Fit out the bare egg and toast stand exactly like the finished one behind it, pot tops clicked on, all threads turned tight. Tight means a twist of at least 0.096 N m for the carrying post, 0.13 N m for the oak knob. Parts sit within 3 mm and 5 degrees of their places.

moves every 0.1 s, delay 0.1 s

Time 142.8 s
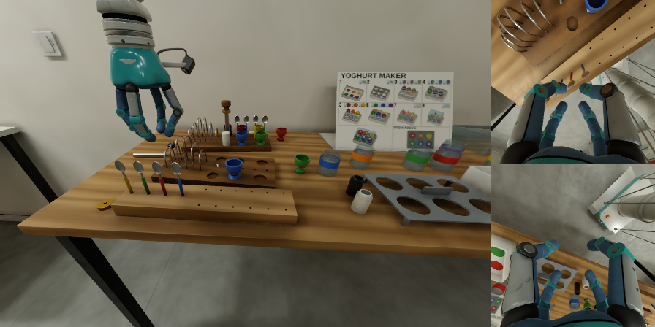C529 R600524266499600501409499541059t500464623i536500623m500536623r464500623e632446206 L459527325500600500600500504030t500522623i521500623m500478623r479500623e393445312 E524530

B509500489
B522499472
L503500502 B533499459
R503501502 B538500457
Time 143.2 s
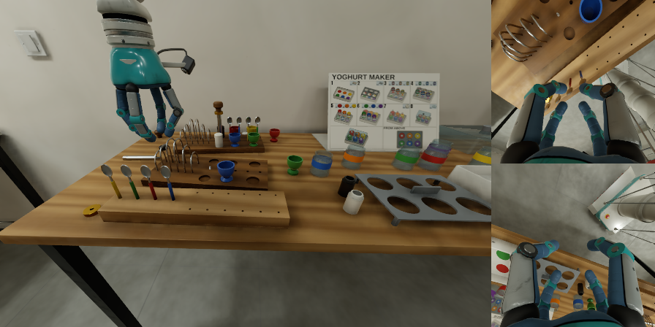C529 R600523266500600501409499541059t500464623i536500623m500536623r464500623e633446207 L459527325500600500600500504030t500522623i521500623m500478623r479500623e394445312 E524530

B536500458
B527498473
B513497495
R498498498 L498498497
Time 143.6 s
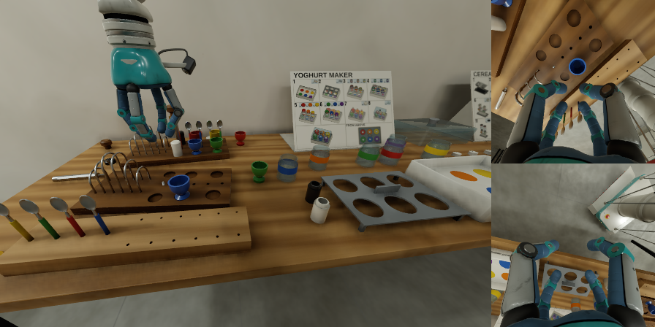C529 R600524266499600500409499541059t500464623i536500623m500536623r464500623e632446205 L459527325499600500600501504030t500522623i521500623m500478623r479500623e393445311 E524530

hold
hold
hold
hold
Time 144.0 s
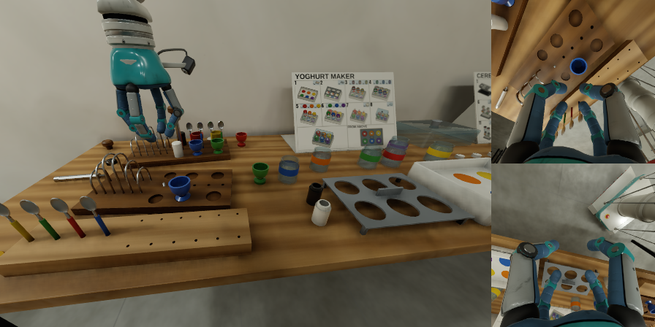C529 R600524266499600501409499541059t500464623i536500623m500536623r464500623e632446206 L459527325500600500600500504030t500522623i521500623m500478623r479500623e393445312 E524530

hold
hold
hold
hold
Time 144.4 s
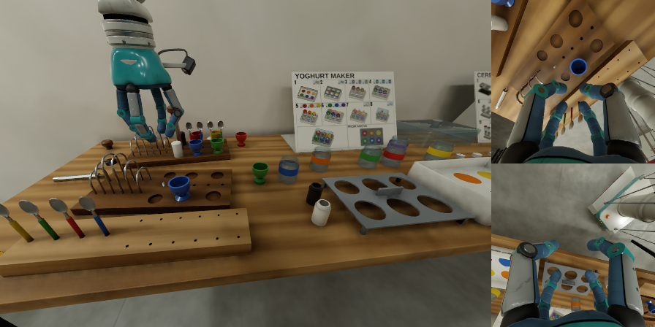C529 R600524266499600501409499541059t500464623i536500623m500536623r464500623e632446206 L459527325500600500600500504030t500522623i521500623m500478623r479500623e393445312 E524530

L504500501500498500500t500505500i505500500m500496500r495500500 B500500500
L510502503500496500500t500513500i513500500m500487500r487500500
L520505508500492500500t500515500i516500500m500485500r484500500
L529509513500488500500
